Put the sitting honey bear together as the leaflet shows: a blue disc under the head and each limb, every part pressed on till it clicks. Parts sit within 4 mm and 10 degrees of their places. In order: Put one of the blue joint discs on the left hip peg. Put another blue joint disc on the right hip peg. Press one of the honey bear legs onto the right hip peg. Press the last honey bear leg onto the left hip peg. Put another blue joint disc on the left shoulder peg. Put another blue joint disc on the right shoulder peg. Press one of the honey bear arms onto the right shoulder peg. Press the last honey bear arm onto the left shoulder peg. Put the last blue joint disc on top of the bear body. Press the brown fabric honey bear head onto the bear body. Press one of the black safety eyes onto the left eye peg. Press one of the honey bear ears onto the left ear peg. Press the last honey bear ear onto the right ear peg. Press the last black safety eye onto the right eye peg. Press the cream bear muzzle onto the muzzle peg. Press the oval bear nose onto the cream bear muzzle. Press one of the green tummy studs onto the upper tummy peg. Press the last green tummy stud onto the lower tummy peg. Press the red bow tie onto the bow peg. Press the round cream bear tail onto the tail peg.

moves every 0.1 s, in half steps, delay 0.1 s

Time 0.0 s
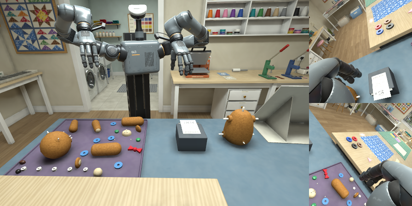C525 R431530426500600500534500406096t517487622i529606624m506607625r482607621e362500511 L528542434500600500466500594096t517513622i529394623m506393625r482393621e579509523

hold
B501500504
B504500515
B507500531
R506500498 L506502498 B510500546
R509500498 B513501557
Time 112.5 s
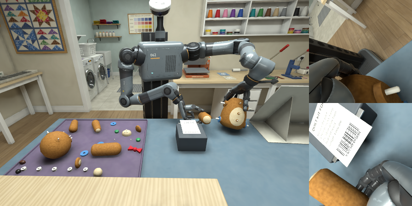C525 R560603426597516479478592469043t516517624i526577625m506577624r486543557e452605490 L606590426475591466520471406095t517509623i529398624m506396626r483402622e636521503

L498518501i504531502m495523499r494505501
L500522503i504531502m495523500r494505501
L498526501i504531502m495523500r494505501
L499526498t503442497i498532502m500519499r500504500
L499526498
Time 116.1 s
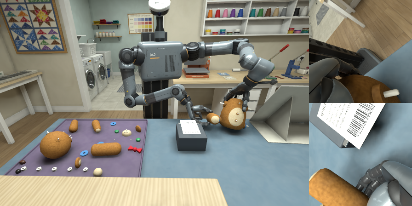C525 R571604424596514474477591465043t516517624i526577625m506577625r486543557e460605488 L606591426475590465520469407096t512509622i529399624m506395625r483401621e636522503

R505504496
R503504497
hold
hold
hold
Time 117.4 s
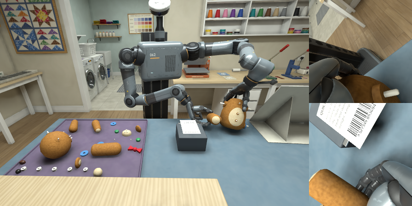C525 R571604424596514474478591466043t516517624i526577625m506577625r486543557e461604488 L606591426475590465520469407096t512509622i529399624m506395625r483401621e636522503

R503504495t508549479
hold
hold
hold
R500504494
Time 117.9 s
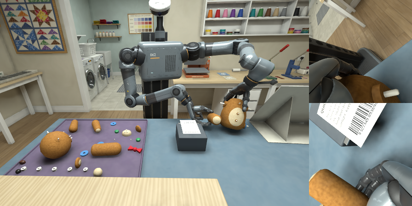C525 R572604424596514475478591466043t516517624i526577625m506576625r486543557e461604488 L606591426475590465521469407096t512509622i529399624m506395625r483401621e636522503

hold
hold
R509506492
R518506490
R522508489
R522506489
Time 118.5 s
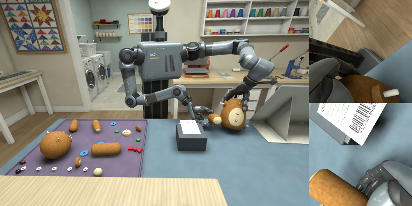C525 R573604423596514474478591466043t516517624i526577625m506576625r486543557e463604488 L606591426475590465521469407096t512509622i529399624m506395625r483401621e636522503

R518506490
R516508491
hold
hold
R517506496 L499532498
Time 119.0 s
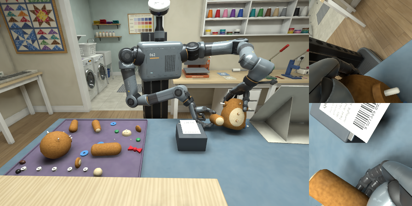C525 R575604422596513474478591465043t517517623i526577625m506576624r486543557e464604487 L606591426476590465521470407096t515509623i529399624m506395625r483402622e636522503

R522508495
R523508493
R526508494t506549480m500476491 L499534498
R529510494
hold
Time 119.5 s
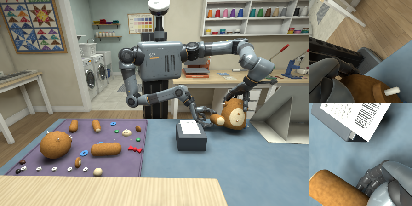C525 R575604422596513474478591465044t516516623i526576625m506576624r486543557e465604487 L606591426476590465521469407096t516510623i529399624m506396625r483402622e636522503

hold
hold
R509506498
R507506499
R504506499
R497506500 L495534497
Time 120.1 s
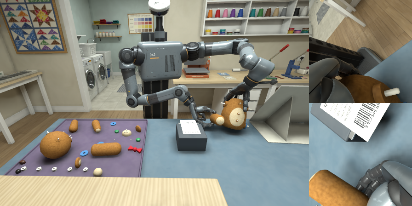C525 R575604422596513474478591465043t516516623i526576625m506576624r486543557e465604487 L606591426475590464521469407096t514510623i529399624m506396625r483402622e636522503

R497506497
hold
R499504493 L495532497
hold
Rt505539488i498481495m500481494
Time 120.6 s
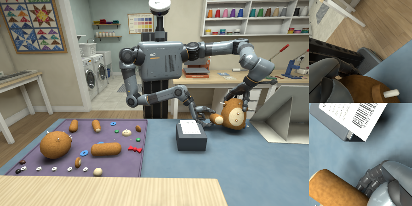C525 R575604423596513475478591466043t516516623i526576625m506576624r486543557e464604488 L606591426475590464521469407096t512509622i529399624m506395624r483401621e636522503

Rt501514498i499493499m500493499
Rt500499500i500501500m500501500
Rt500499500i500501500
Rt500499500i500502500m500502500
R502502496t500499500i500502500m500502500 L497534497
